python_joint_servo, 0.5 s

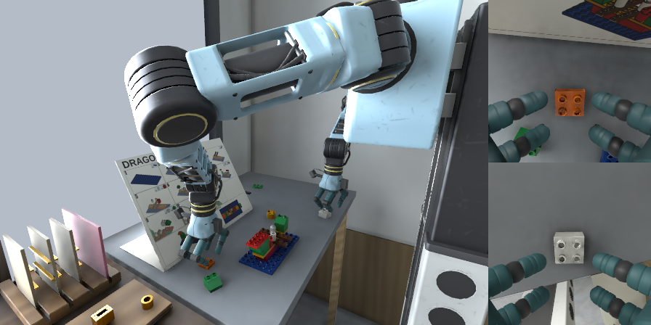R joints 56 62 -119 138 -149 68 19, 193 -193 33, 0 0 -100, -29 -96 0, 39, tips 19 -27 112, 19 28 112, -19 27 112, -19 -27 112. L joints 73 52 -115 103 -112 56 -25, 392 235 15, 0 0 -100, 7 -100 0, 36, tips 19 26 111, 19 -26 111, -19 -26 111, -19 26 111. Torso joints 756. Base. Camera 11 646 421, 52 -81 -26, -84 -54 0
right.servo_j([0.971, 1.089, -2.074, 2.400, -2.599, 1.187, 0.329])
right.gripper.move(0.039)
right.move_thumb(0.019, -0.027, 0.112)
right.move_index(0.019, 0.028, 0.112)
right.move_middle(-0.019, 0.027, 0.112)
right.move_ring(-0.019, -0.027, 0.112)
left.servo_j([1.272, 0.900, -2.015, 1.791, -1.958, 0.973, -0.443])
left.gripper.move(0.036)
left.move_thumb(0.019, 0.026, 0.111)
left.move_index(0.019, -0.026, 0.111)
left.move_middle(-0.019, -0.026, 0.111)
left.move_ring(-0.019, 0.026, 0.111)
torso.move(0.756)
base.move(0.000, 0.000, 0.000)

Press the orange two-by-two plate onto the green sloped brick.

left.servo_j([1.229, 0.867, -2.020, 1.734, -1.978, 0.934, -0.443])
left.gripper.move(0.037)
left.move_middle(-0.019, -0.027, 0.111)
